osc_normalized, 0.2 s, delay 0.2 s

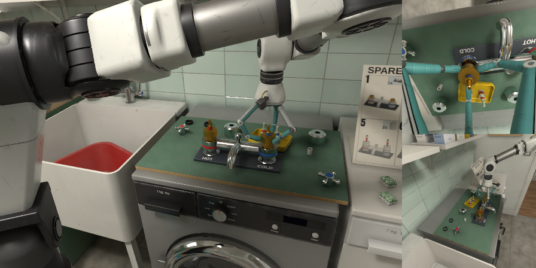R 208 -619 923, 0 0 -100, 96 28 0, 38, tips 0 -25 167, 22 13 167, -23 12 167. Base. Camera -461 -253 1383, 85 -21 -48, -27 -96 -6

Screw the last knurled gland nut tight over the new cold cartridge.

[0.000, 0.000, 0.000, 0.007, -0.003, 0.194, 0.54, 0.000, -0.013, 0.006, 0.024, 0.010, 0.007, -0.023, 0.015, 0.007, 0.000, 0.000, 0.000]
